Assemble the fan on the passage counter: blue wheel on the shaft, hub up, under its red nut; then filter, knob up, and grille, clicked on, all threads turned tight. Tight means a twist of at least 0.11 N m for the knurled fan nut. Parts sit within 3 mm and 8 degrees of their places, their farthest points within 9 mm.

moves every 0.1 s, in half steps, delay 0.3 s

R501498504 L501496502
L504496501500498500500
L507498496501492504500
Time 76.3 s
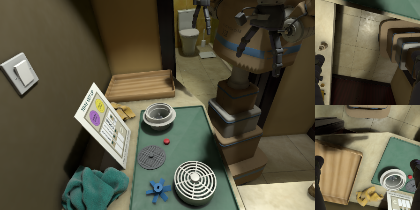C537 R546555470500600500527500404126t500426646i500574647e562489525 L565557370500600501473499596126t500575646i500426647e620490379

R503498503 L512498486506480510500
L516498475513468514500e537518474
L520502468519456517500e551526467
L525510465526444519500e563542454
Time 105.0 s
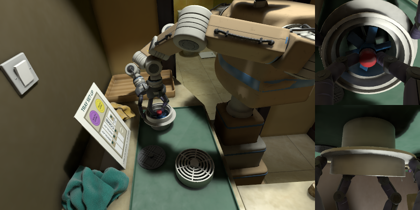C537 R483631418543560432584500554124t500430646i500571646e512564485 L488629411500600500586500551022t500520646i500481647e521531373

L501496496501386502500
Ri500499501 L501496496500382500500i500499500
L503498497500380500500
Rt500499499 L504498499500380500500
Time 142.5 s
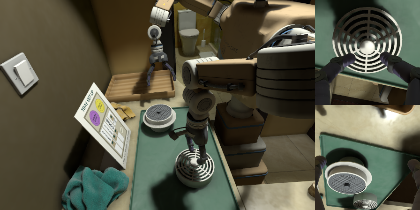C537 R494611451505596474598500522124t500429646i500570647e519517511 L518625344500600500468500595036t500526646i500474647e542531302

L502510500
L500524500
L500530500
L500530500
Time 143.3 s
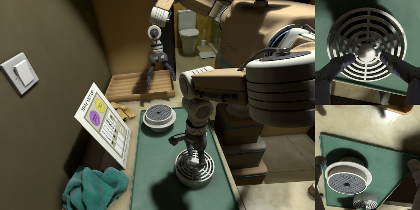C537 R494611451505596474598500522124t500429646i500570647e519517511 L518632344500600500468500595036t500526646i500474647e540535303

L501500502500496500500
L501500502500492500500t500495500
L501500502500492500500t500501500i500505500
L502500500500492500500i500505500
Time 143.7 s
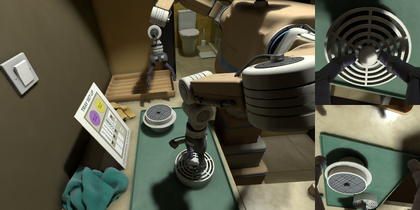C537 R494611451505596474598500522124t500429646i500570647e519517511 L518635343500600500468500595032t500524646i500475646e540537303

Li500505500
Li500505500
L503500505502498500500i500505500
Li500506500
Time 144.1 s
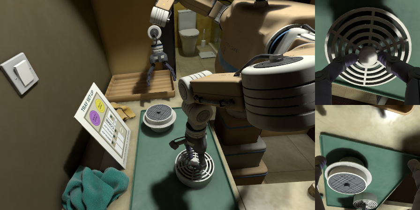C537 R494611451505596474598500522124t500429646i500570647e519517511 L518635343500600499462501593030t500524646i500478647e539537303

Lt500499499i500502499
Lt500493498i500510497
Lt500489497i500517494
Lt500487496i500520492
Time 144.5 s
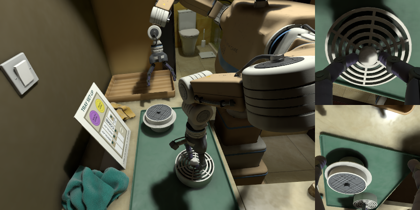C537 R494611451505596474598500522124t500429646i500570647e519517511 L518635343500600499461501592029t500525646i500479647e539537303

hold
hold
L498480510
L493460519
L488436532
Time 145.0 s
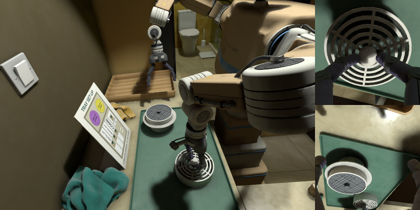C537 R494611451505597474598500522124t500429646i500570647e519517511 L518635344500600500461500592023t500521645i500481646e540538303

L483420543
L479418553e480444547
L475426562
L470438571
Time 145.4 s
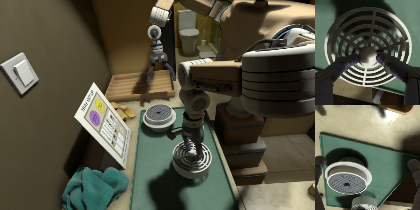C537 R494611451505597474598500522124t500429646i500570647e519517511 L516625348500600500461500592023t500521645i500482646e539533305

L467454574
L464468582
L459478591
L458488595
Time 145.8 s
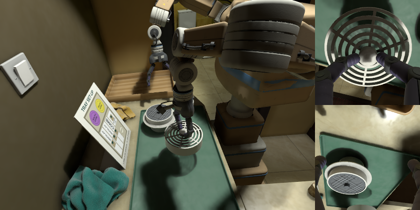C537 R494611451505597474598500522124t500429646i500570647e519517511 L510611362500600500461500592023t500521645i500482646e534522316

L457494599
L457498599
L458498597
L459498591
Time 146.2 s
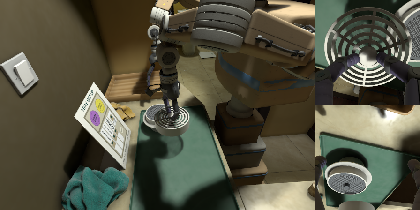C537 R494611451505597474598500522124t500429646i500570647e519517511 L499608384501600500461501592023t500521645i500482646e524520340

L462500581
L475510554
L490516522
L497512503
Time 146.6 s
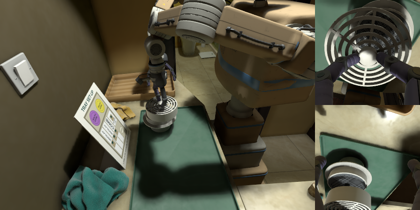C537 R494611451505596474598500522124t500429646i500570647e519517511 L490608404501600500461501592023t500521645i500482646e522523363

hold
L503498497500500502500
hold
L503498497
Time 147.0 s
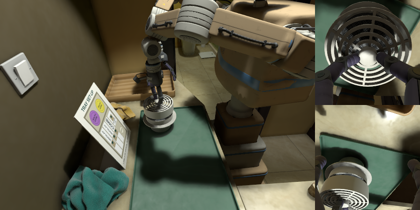C537 R494611451505596474598500522124t500429646i500570647e519517511 L488611408500600500462500592023t500521645i500482646e521525367

L499502494503500497500
L496508491504500493500
L496510491504500493500
L501510496
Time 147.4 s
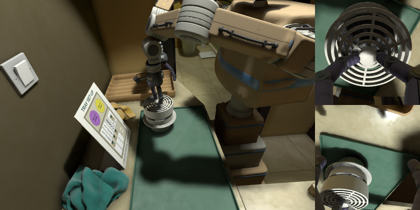C537 R494611451505596474598500522124t500429646i500570647e519517511 L488611408501600500462500592023t500521645i500482646e521525366

L506508499500500498500
L508506500500500500500
L508506500499500504500
L506508499496500507500
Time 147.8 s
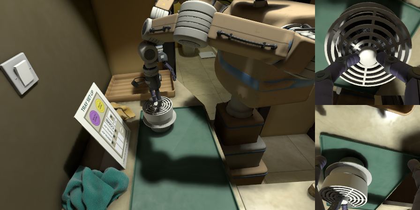C537 R494611451505596474598500522124t500429646i500570647e519517511 L488614407505600502462500592023t500521645i500482646e520528366

L506512499496500507500
L506514499
L504508499500500502500
hold
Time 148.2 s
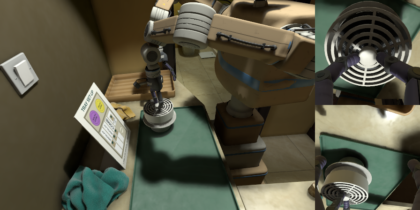C537 R494611451505596474598500522124t500429646i500570647e519517511 L488617407501600500462501592023t500521645i500482646e520528366

hold
hold
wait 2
L503498495
hold
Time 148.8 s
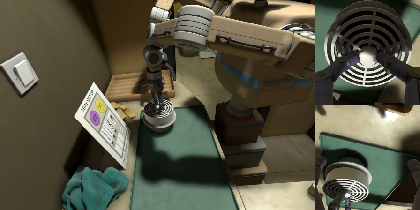C537 R494611451505596474598500522124t500429646i500570647e519517511 L489618407500600500462501592023t500521645i500482646e520529366

hold
L503496497
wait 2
L503502497
L503510497
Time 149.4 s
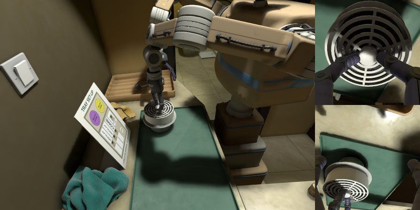C537 R494611451505596474598500522124t500429646i500570647e519517511 L489618407500600500462500592023t500521645i500482646e520529366

L503514497
L502514499
L503512497
L503516497
L503520495
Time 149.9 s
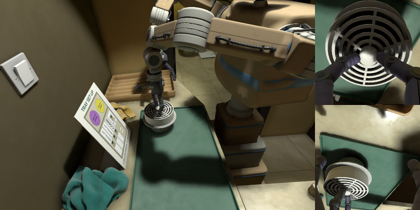C537 R494611451505596474598500522124t500429646i500570647e519517511 L488620407500600500462500592022t500521645i500482646e519531365

L503524495
hold
L503522495
L503516495
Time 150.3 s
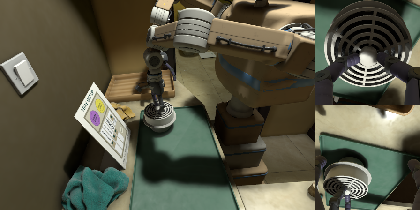C537 R494611451505596474598500522124t500429646i500570647e519517511 L488621407499600501462499592022t500521644i500482645e519531365

L503508495
L503500495
L505492495
L505490497
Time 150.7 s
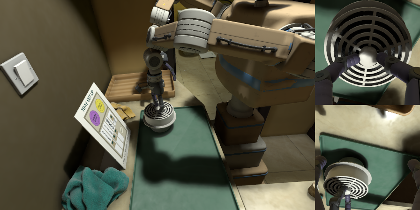C537 R494611451505596474598500522124t500429646i500570647e519517510 L488620407500600501462499592022t500521644i500482645e519531365

L503490497
hold
hold
hold
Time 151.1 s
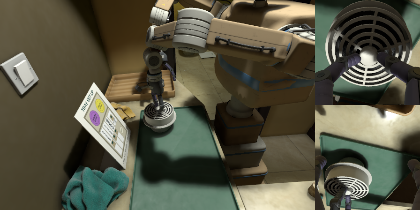C537 R494611451505596474598500522124t500429646i500570647e519517511 L488620407500600500462500592023t500522645i500483646e519531365

Li500515495
Lt500496499i500510496
Lt500499500i500507498
L502502500t500504501i500498500
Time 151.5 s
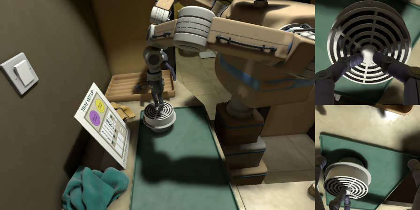C537 R494611451505596474598500522124t500429646i500570647e519517511 L488619406500600500462500592012t500516643i500486645e520530365

Lt500509503i500490502
L502504500t500510503i500488502
L502506499t500509502i500488502
L502504499i500494501
L504502499t500501500i500499500
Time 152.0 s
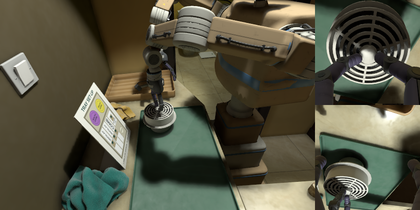C537 R494611451505596474598500522124t500429646i500570647e519517511 L488619407500600500462500592027t500523646i500479646e520530366

Lt500499500
hold
Lt500496500i500504500
Lt500495500i500505500
